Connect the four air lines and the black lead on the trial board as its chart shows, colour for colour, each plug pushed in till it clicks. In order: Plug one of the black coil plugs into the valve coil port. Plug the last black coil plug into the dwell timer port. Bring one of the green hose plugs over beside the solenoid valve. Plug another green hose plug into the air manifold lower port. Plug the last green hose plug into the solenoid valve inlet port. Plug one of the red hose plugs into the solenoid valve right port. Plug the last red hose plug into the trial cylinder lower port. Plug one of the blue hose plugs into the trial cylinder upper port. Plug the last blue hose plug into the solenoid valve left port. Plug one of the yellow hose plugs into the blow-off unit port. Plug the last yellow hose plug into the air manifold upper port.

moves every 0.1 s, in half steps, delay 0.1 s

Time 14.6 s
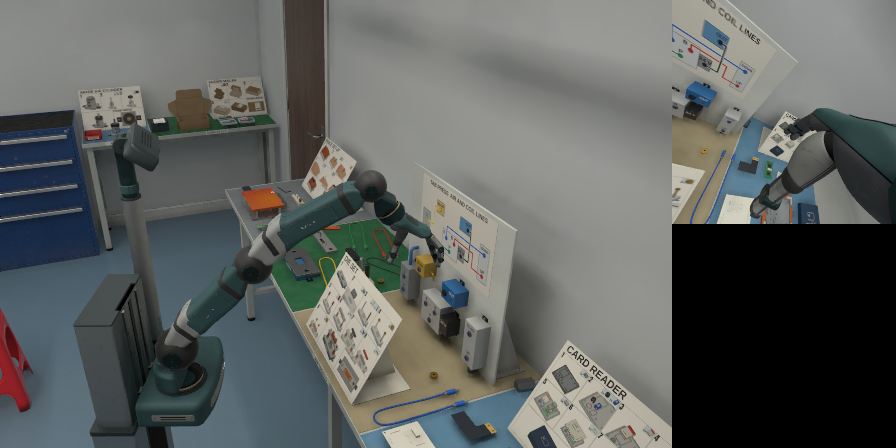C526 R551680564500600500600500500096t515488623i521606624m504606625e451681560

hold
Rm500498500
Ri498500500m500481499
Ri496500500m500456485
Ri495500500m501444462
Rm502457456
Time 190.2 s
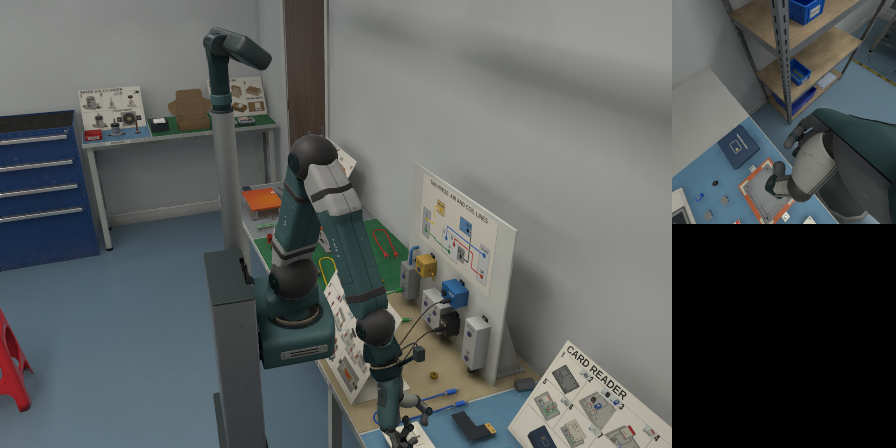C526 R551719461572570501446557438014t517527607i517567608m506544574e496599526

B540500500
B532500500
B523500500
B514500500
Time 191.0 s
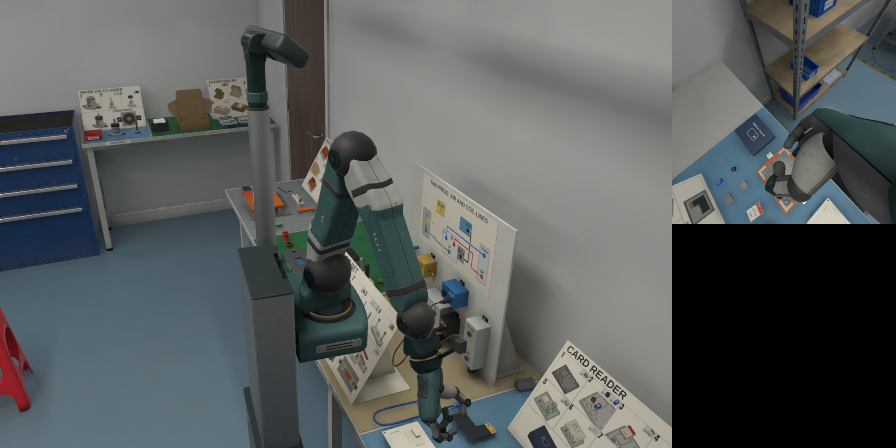C526 R565719465572569501446557438014t517527607i517567608m506544574e511599531

hold
R518506523499486504500
R536512549500472507500
R550516571500462510500
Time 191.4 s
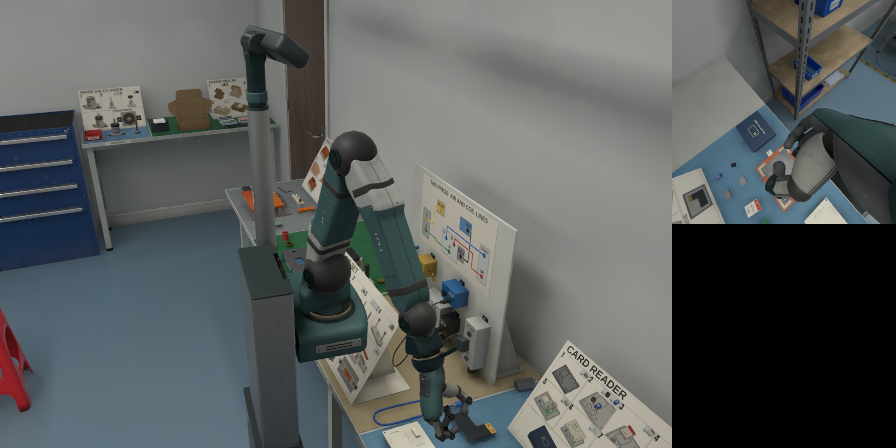C526 R569721470569571508451555433014t517527607i517567608m506544574e512599531

R556518583499456512500
R554518592499452512500
R551518597499450512500
R546518600499448512500
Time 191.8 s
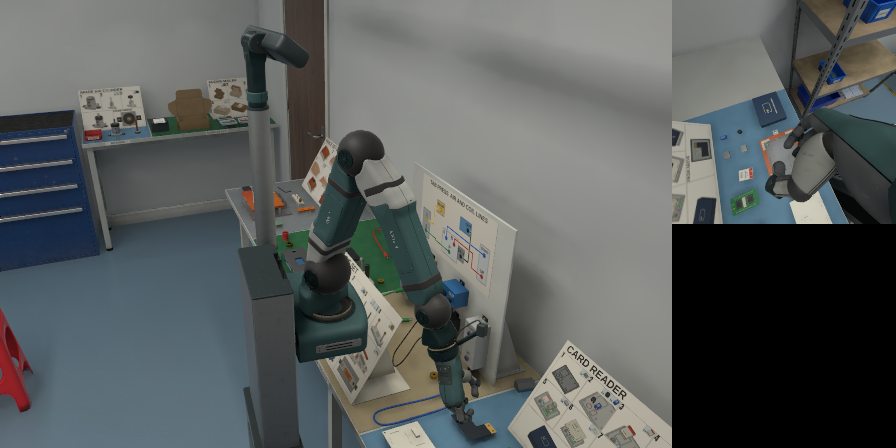C526 R579725489556577529472551419014t517527607i517567608m506544574e516599534

R540518601499448512500
R536516600499448512500
R529514600497450510500
R524514599497450510500
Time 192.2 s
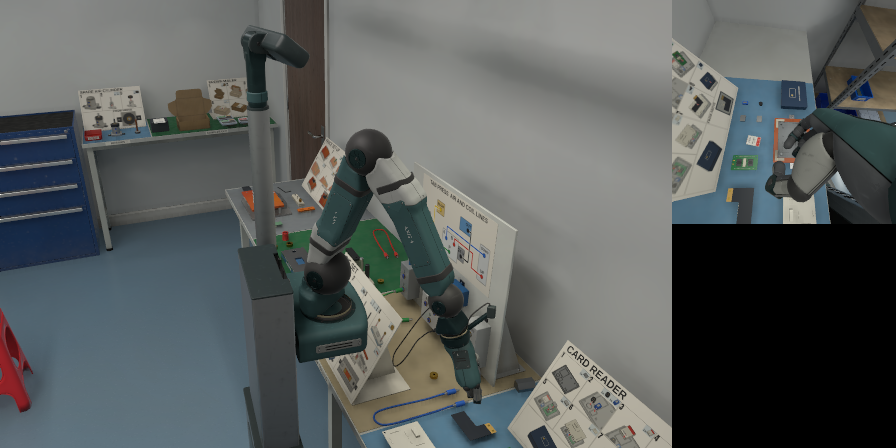C526 R585729509535582545500548412014t517527607i517567608m506544574e520600537

R519514600496448509500
R512512598496448509500
R506512596496448509500
R503512594497450508500
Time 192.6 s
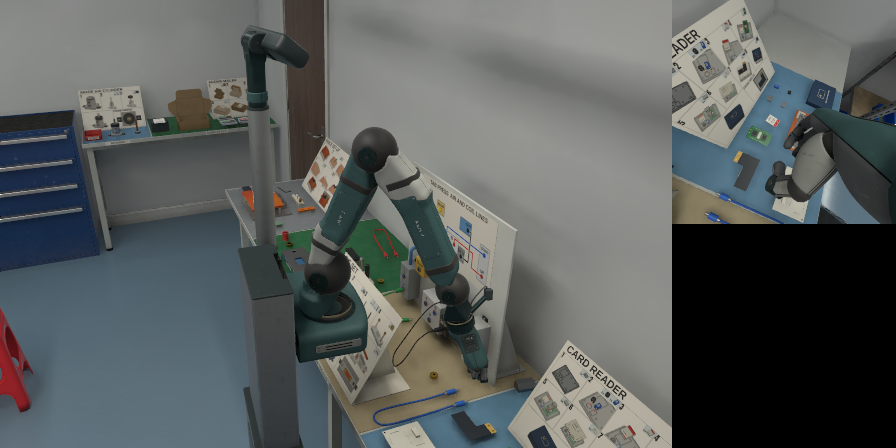C526 R586732529510585551530546417014t517527607i517567608m506544574e524600542

R500512592495450506500
R494510590495448506500
R489510586495448506500
R486510584495448506500
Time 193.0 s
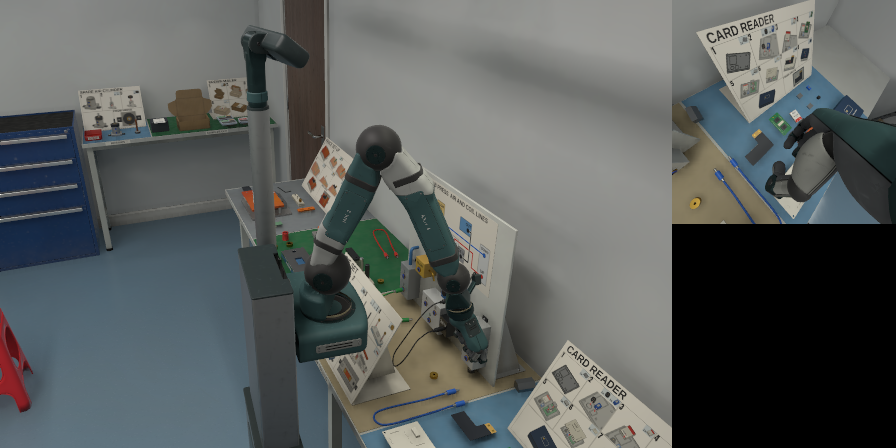C526 R584734546487587547557545432014t517527607i517567608m506544574e526600547

R485508581495450506500
R482506579495450504500
R479506576495448504500
R477506572495448504500
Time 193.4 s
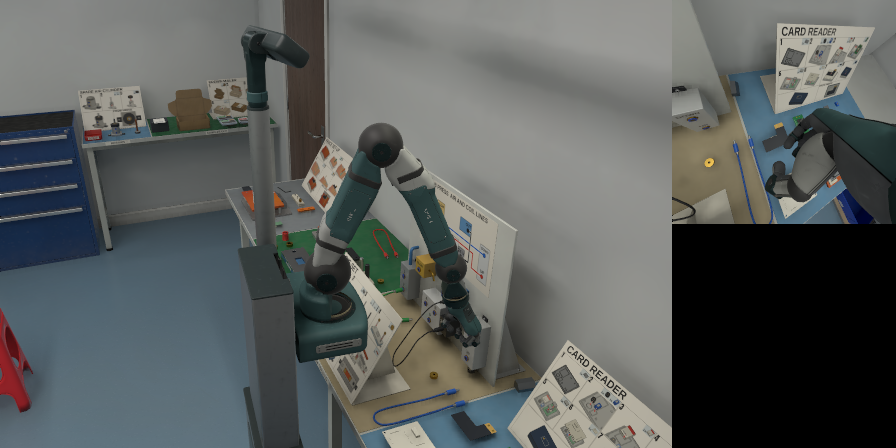C526 R579736561468588534577545456014t517527607i517567608m506544574e527601552

R477506570495450504500
R476506567494448501500
R476504564494448501500
R472502562494450501500
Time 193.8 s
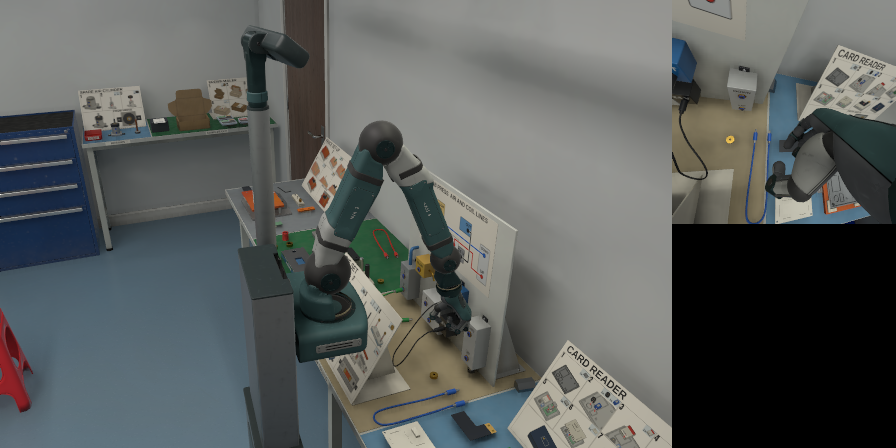C526 R574737574457589515588545486014t517527607i517567608m506544574e527601557

R472502559494450501500
R474502556494448501500
R476502554496448499500
R477500552495450496500
